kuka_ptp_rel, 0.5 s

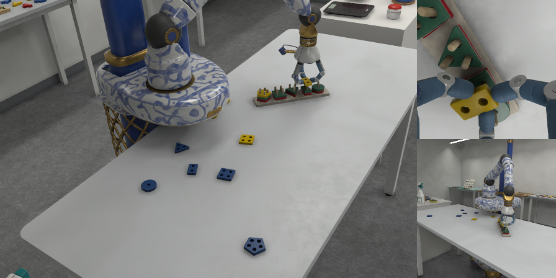R joints -83 52 -20 92 24 40 -37, 242 474 49, 0 -1 -100, 3 100 -1, 23, tips 0 -23 131, 14 6 130, -17 10 132. Torso joints 538. Base. Camera 1133 -716 833, -64 51 -57, 66 75 -7

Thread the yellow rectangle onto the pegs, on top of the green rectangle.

PTP_REL {A1 0.24, A2 0.70, A3 0.34, A4 -0.17, A5 0.12, A6 -0.58, A7 -0.08}
GRIP(7.5)
SET_middle({middle_x 1.6, middle_y 0.0, middle_z -1.5})
